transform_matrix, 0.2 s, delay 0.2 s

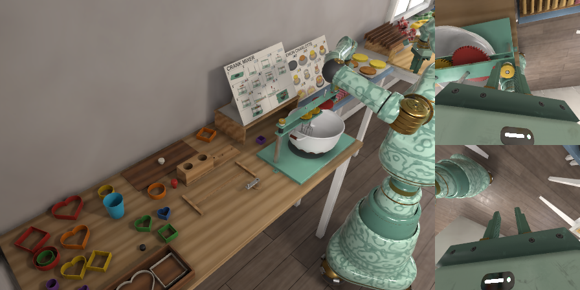R 256 -420 1118, -1 2 -100, 70 -71 -2, 31. L 464 -37 1082, 0 0 -100, -40 -92 0, 27. Base. Camera -189 1387 1943, 55 -53 -65, -69 -72 0
right matrix: 0.709 0.705 -0.005 0.256 0.705 -0.709 0.017 -0.420 0.008 -0.016 -1.000 1.118; gripper: 0.031
left matrix: 0.915 -0.403 0.004 0.464 -0.403 -0.915 -0.001 -0.037 0.004 0.000 -1.000 1.082; gripper: 0.027
base: 0.000 0.000 0.000

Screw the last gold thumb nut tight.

right matrix: 0.709 0.705 -0.005 0.256 0.705 -0.709 0.016 -0.420 0.008 -0.015 -1.000 1.118
left matrix: 0.285 -0.958 -0.004 0.463 -0.958 -0.285 0.004 -0.035 -0.005 0.002 -1.000 1.082; gripper: 0.000
